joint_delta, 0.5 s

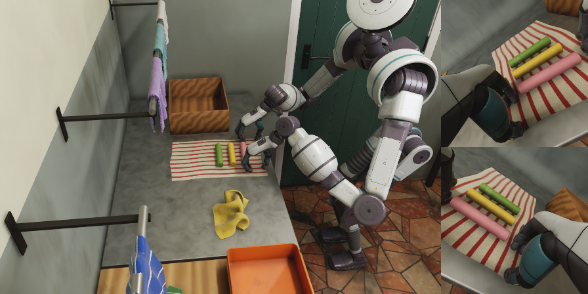R joints 45 28 -36 130 10 -97 45, 587 -88 821, 0 0 -100, 100 0 0, 42, tips 21 27 153, 30 89 155, 6 90 154. L joints 45 34 -35 130 14 -94 46, 591 126 820, -1 0 -100, -100 0 1, 41, tips 21 -27 153, 29 -89 154, 6 -89 154. Torso joints 438. Base. Camera 867 1406 1913, -7 -79 -60, -100 9 -1

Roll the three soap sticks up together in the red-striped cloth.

R499501499496495509499483t500508500i500490500m500491501 L502497496495492498501487t501494500i500506500m500508500 B500500500
